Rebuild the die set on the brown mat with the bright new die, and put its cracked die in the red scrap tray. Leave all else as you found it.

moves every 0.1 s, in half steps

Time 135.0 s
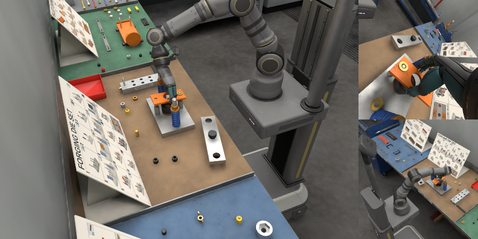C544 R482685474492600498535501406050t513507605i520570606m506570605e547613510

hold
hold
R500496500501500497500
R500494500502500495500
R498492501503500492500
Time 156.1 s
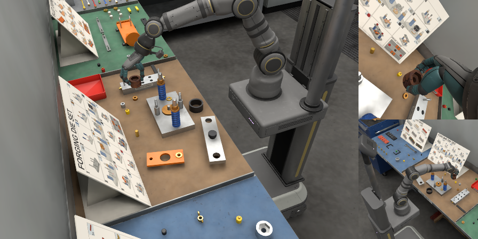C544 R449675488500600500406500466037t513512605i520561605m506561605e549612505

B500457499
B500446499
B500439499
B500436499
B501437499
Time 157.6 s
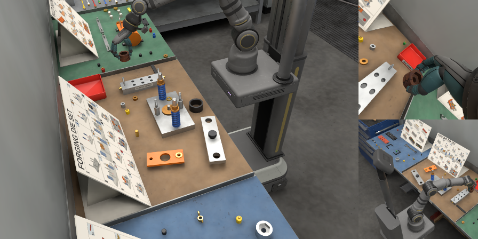C544 R432674533500600500406500466037t513512605i520561605m506561605e532612551

R461472483499502503500
R430472468496506511500
R404482459493510519500
R387498451491514528500
R378510446490518536500
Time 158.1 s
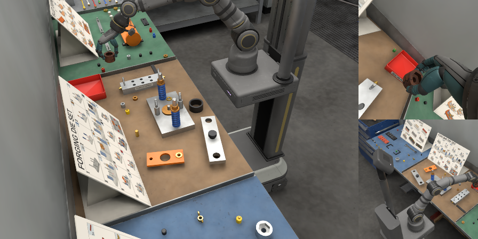C544 R416671526490599497405490472037t513511605i520561605m506561605e523618548

R379532448491518533500
R386554449492514526500
R400570456494508516500
R417574464496504511500
R446568479499502507500
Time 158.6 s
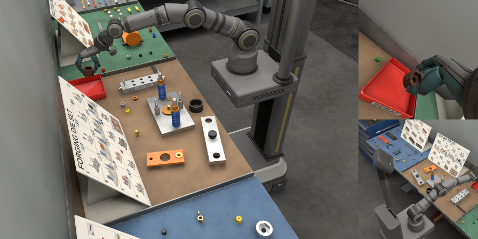C544 R394683517476597495405476480037t513511605i520560605m506561605e508637541

R471558489t502520496m499491497
R489538496
hold
hold
hold
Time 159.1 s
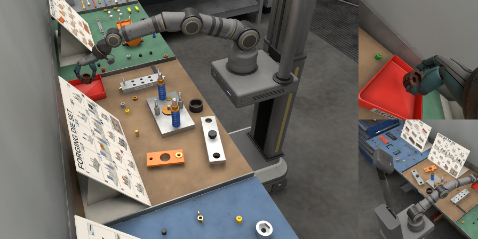C544 R391689516475597495405474480036t513512605i520561606m505561605e504644540

R501498502
hold
hold
hold
R502496504
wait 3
R502514499
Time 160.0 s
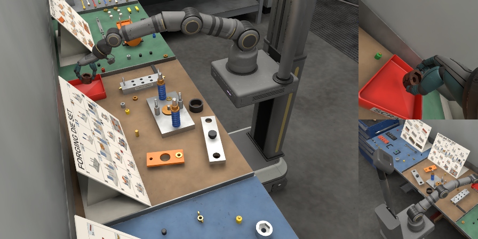C544 R391689517475597495405474480036t513512605i520561606m505561605e505644540

R504530498
R504546498
R502548499
R502544499
R503536501t500520496
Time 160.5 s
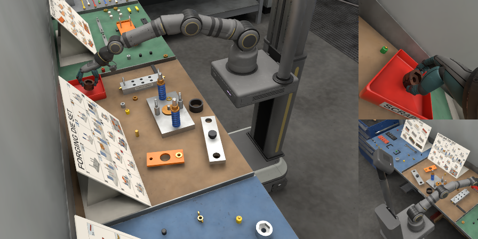C544 R392698516475597495405474480036t513512605i520561606m505561605e504645540

R501526502
R501520502t500515498i499493498m500493498
Rt500505500i500498500m500498500
Rt501499500i500501500m500501500
Rt501499500i500501500m500501500
